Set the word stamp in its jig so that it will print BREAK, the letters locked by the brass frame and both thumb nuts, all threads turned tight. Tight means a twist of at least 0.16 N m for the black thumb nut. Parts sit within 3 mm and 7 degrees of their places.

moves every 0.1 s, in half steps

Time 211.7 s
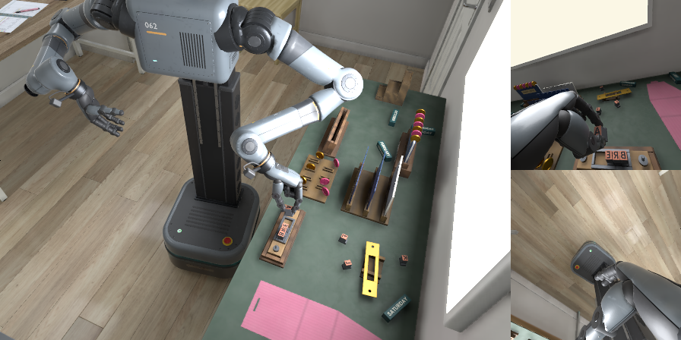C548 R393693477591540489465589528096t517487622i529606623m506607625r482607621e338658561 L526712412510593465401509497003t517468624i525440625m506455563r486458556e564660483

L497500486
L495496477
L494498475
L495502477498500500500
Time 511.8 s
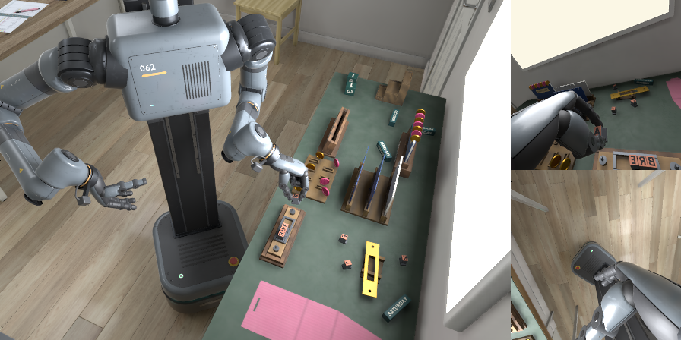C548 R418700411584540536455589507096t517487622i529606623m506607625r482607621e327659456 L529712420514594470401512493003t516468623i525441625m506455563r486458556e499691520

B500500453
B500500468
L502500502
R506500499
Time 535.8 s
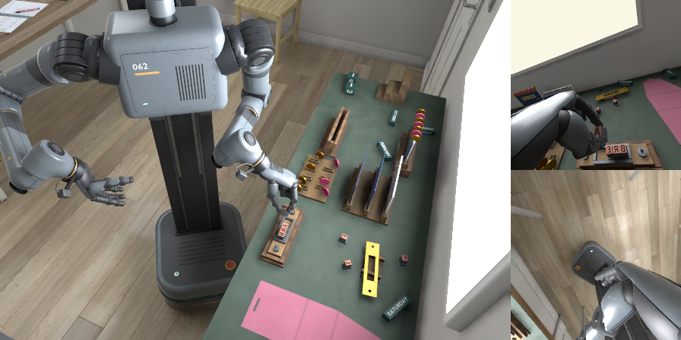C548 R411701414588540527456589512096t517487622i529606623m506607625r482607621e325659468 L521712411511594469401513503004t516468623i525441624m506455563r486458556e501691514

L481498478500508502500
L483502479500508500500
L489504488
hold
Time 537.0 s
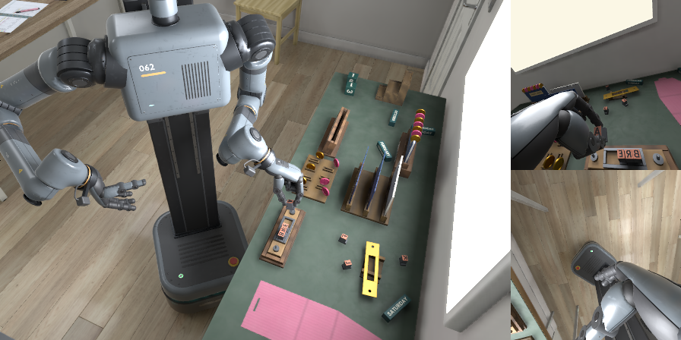C548 R421701410583540539455589506096t517487622i529606623m506607625r482607621e328659454 L528712419513594470401512494004t516468623i525441624m506455563r486458556e498693518

B500500532
hold
L498498498
hold
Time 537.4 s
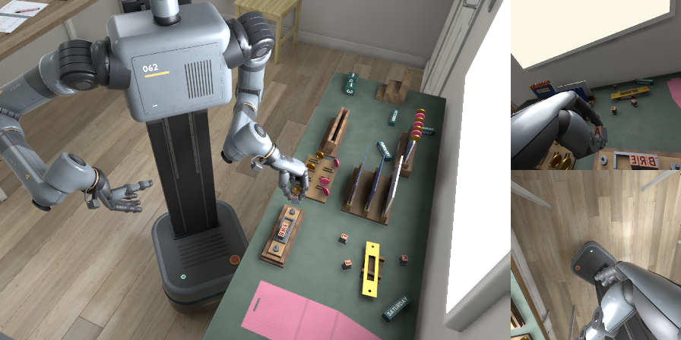C548 R424701410581540542455589504096t517487622i529606623m506607625r482607621e330659447 L530712422515594470401512490004t516468623i525441624m506455563r486458556e496693521

hold
hold
hold
hold
L500500502
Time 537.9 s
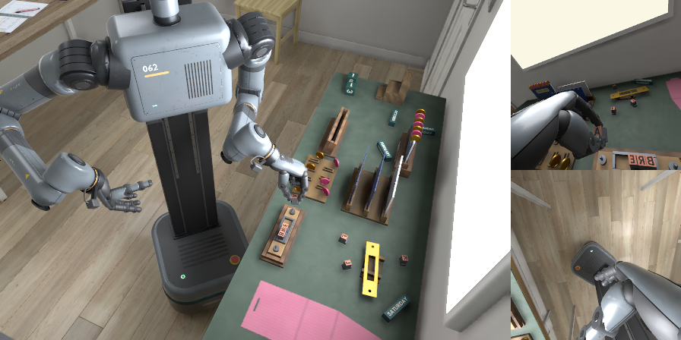C548 R424701410582540542455589504096t517487622i529606623m506607625r482607621e330659448 L530712422515594470401512491004t516468623i525441624m506455563r486458556e496693520

L507498511500496500500
L513496520500494500500
L516500523500494500500
L516502523500492500500
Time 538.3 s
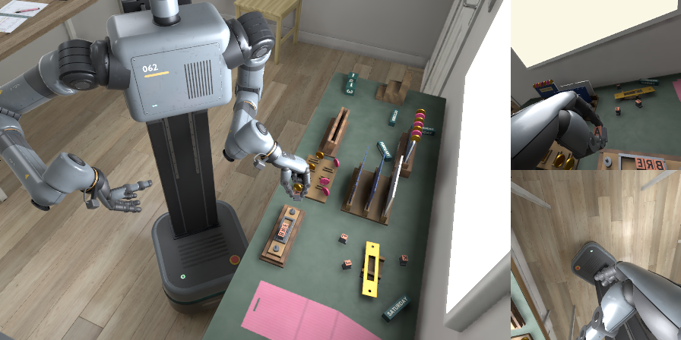C548 R424701410582540542455589504096t517487622i529606623m506607625r482607621e330659448 L532711425515594471402512487004t516468623i525441624m506455563r486458556e495692523

L509502514
hold
L500500500
hold
B500500498
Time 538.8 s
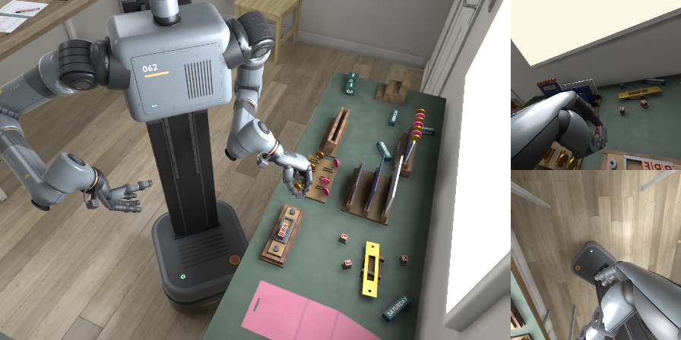C548 R424701410582540542455589504096t517487622i529606623m506607625r482607621e330659448 L534712427516594471402512485004t516468623i525441624m506455563r486458556e495691524

B500500488
B500500471
R498500500 L498500498 B500500454
B500500447
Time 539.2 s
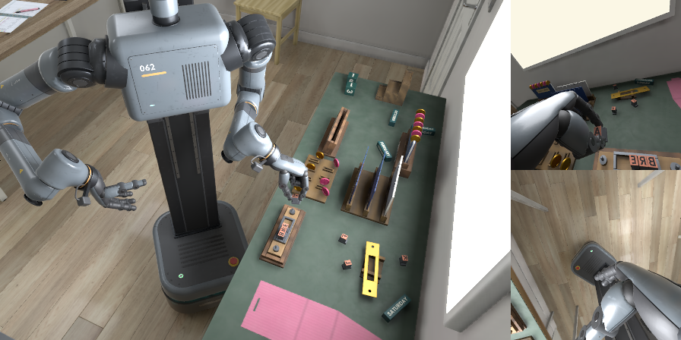C548 R418701411584540536455589507096t517487622i529606623m506607625r482607621e327659456 L529712420514594470401512492004t516468623i525441624m506455563r486458556e497691520

Li499514495 B500500453
B500500468
hold
R504500499 L504500501
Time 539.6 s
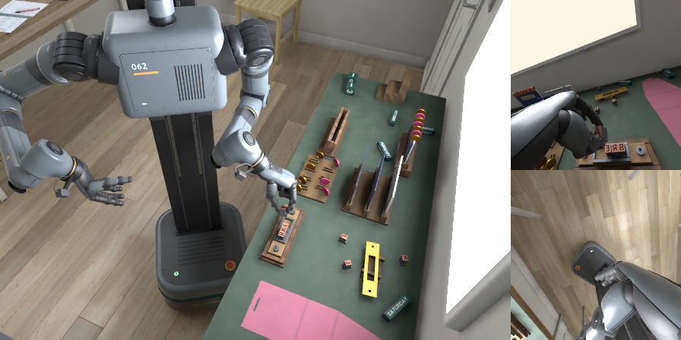C548 R410701414588540526456589512096t517487622i529606623m506607625r482607621e325659469 L521712411511594469401512503003t517468623i525440625m506455563r486458556e501691514

hold
hold
hold
hold
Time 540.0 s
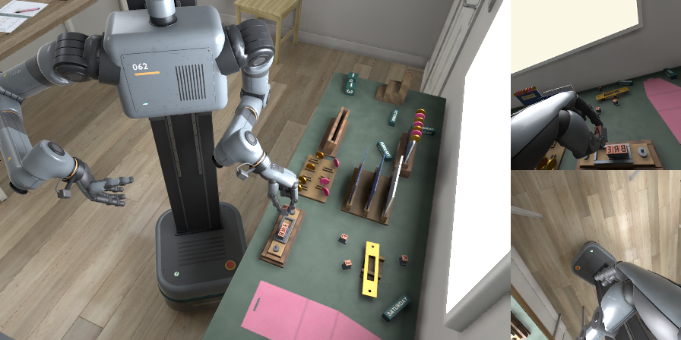C548 R411701414588540527456589512096t517487622i529606623m506607625r482607621e325659468 L522712412511594469401512502003t517468623i525440625m506455563r486458556e501691514

hold
L500500498
L492498492500504500500
L484496483502506500500
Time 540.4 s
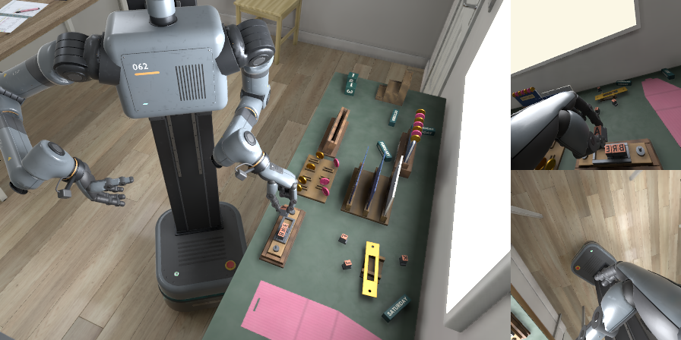C548 R411701414588540527456589512096t517487622i529606623m506607625r482607621e325659468 L521711411510594469401512504003t517468623i525440625m506455563r486458556e501691514

L481500480500506500500
L481504480498508500500e517506484
L489502486e522504489
hold
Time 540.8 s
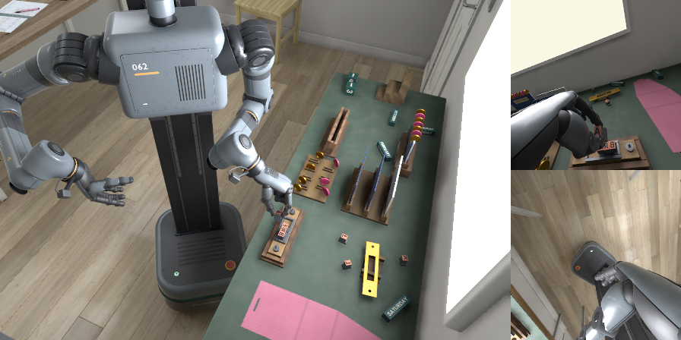C548 R411701414588540527456589512096t517487622i529606623m506607625r482607621e325659468 L518712407509594468401513508003t517468623i525440625m506455563r486458556e503693510

hold
hold
B500500502
B500500512
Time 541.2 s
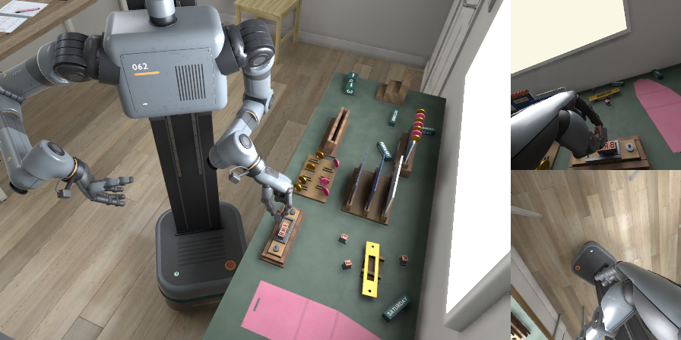C548 R411701414588540527456589512096t517487622i529606623m506607625r482607621e325659468 L518712408509594468401512508003t517468623i525440625m506455563r486458556e503693510

B500500529
L502500502 B500500546
R504500499 B500500553
B500500547
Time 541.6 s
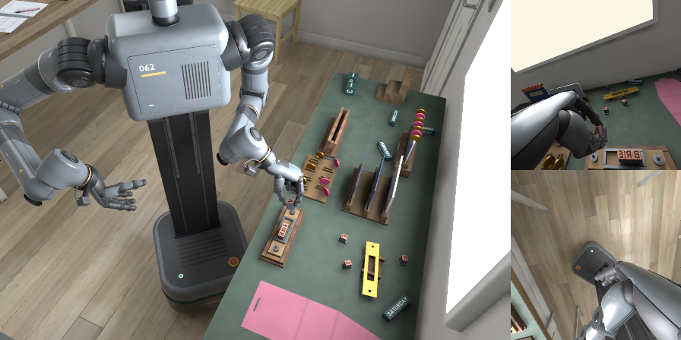C548 R421701410583540539455589505096t517487622i529606623m506607625r482607621e328659454 L528712419514594470401512494003t517468623i525440625m506455563r486458556e500693518

B500500532
L498500500
R496500501 L496500499
hold
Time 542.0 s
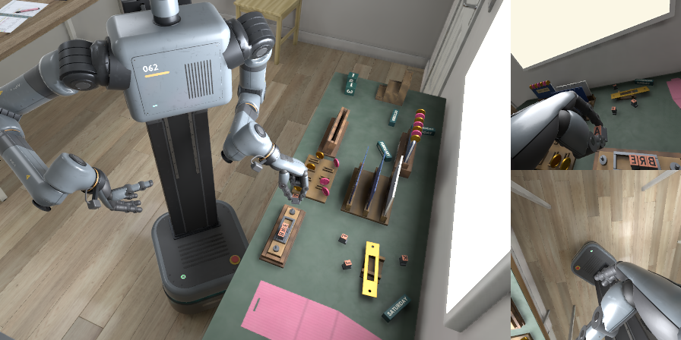C548 R424701410581540542455589504096t517487622i529606623m506607625r482607621e330659447 L530712422515594470401512490003t517468623i525440625m506455563r486458556e498693521

hold
L502500500
hold
hold
hold
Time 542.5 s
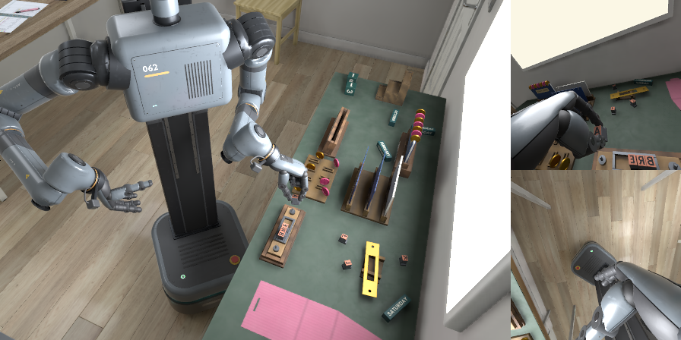C548 R424701410582540542455589504096t517487622i529606623m506607625r482607621e330659448 L530712422515594470401512491003t517468623i525440625m506455563r486458556e498693521

L507498511500496500500
L513496520502494502500
L516500525502494500500
L516504523500492498500
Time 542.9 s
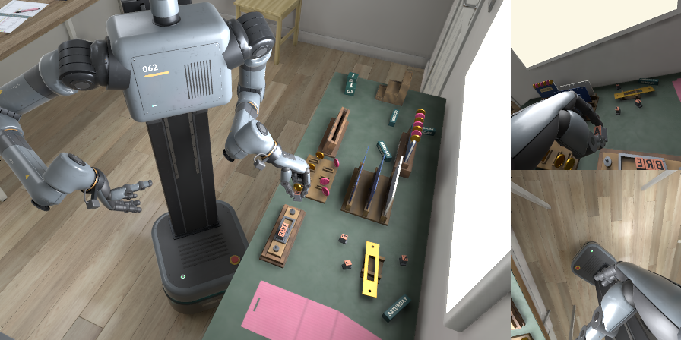C548 R424701410582540542455589504096t517487622i529606623m506607625r482607621e330659448 L532712425515595471402512487003t517468623i525440625m506455563r486458556e497692523

L509502514
hold
hold
hold
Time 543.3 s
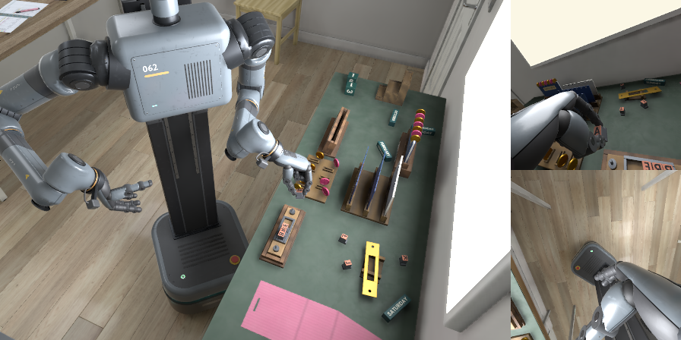C548 R424701410582540542455589504096t517487622i529606623m506607625r482607621e330659448 L534712427517594471402513485003t517468623i525440625m506455563r486458556e497691524

B500500495
B500500480
Li498516494 B500500462
B500500449
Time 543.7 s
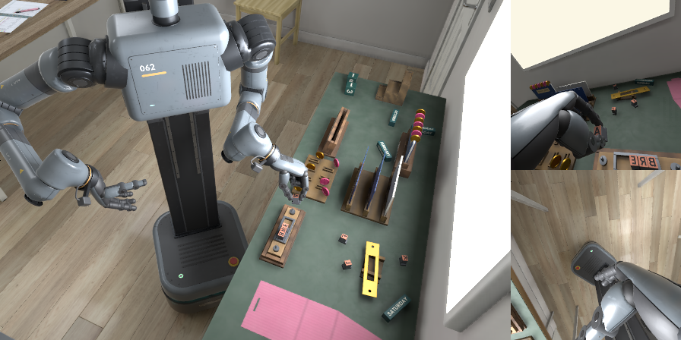C548 R418701411584540536455589507096t517487622i529606623m506607625r482607621e328659454 L529712420514594470401513492003t517468623i525440625m506455563r486458556e499691521

R496500501 B500500449
B500500459
L500500500 B500500479
R504500499
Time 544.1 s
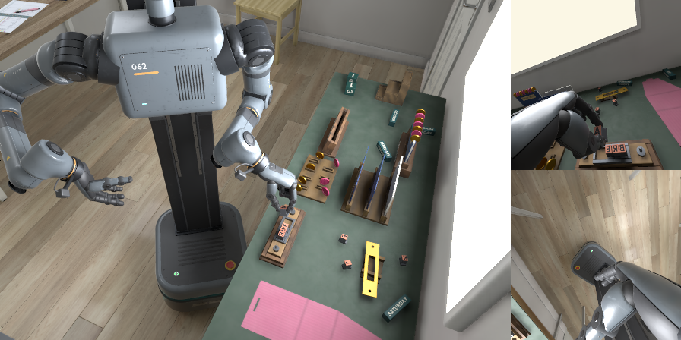C548 R410701414588540527456589512096t517487622i529606623m506607625r482607621e325659469 L521712412511594469401513503003t517468623i525440625m506455563r486458556e503691514

hold
L502500502
hold
hold
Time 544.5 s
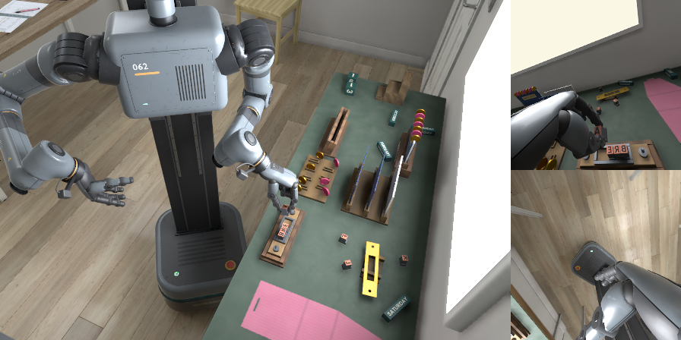C548 R411701414588540527456589512096t517487622i529606623m506607625r482607621e325659468 L522712412512594469401513502003t517468623i525440625m506455563r486458556e503691514

hold
hold
L492498492500504500500
L483496481500506502500
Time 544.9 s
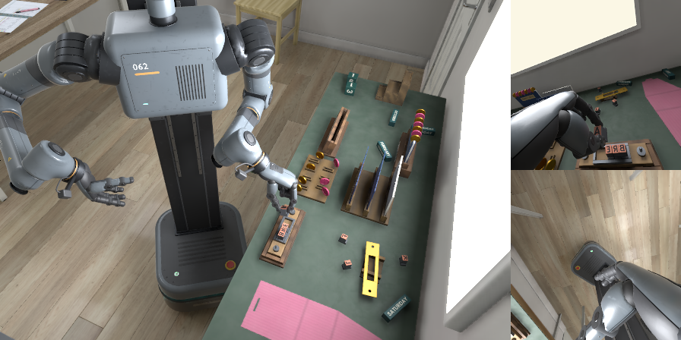C548 R411701414588540527456589512096t517487622i529606623m506607625r482607621e325659467 L521711411511594469401513504003t517468623i525440625m506455563r486458556e503691514

L481500478500508502500
L481504480500508500500
L487502489
L497500497
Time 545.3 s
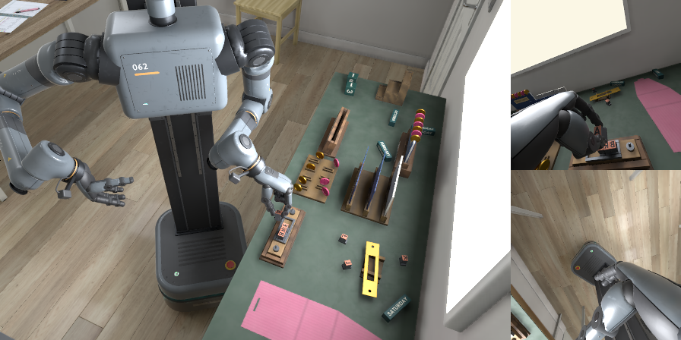C548 R411701414588540527456589512096t517487622i529606623m506607625r482607621e325659468 L518712408509594468401512508003t517468623i525440625m506455563r486458556e502693510

hold
L500500500
B500500502
B500500511
B500500528
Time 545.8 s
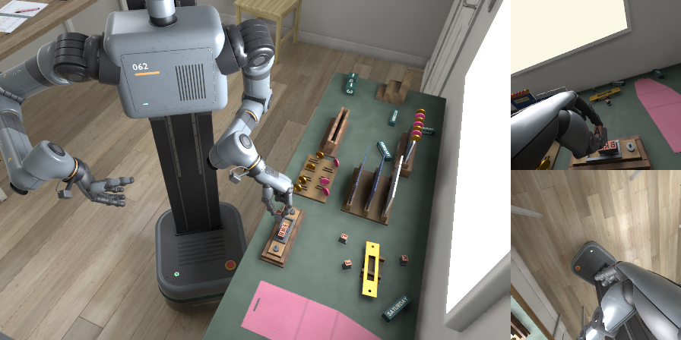C548 R412701414587540528456589511096t517487622i529606623m506607625r482607621e325659467 L518712408510594468401512507003t517468623i525440625m506455563r486458556e502693511

R502500500 L502500502 B500500546
B500500553
B500500548
B500500533
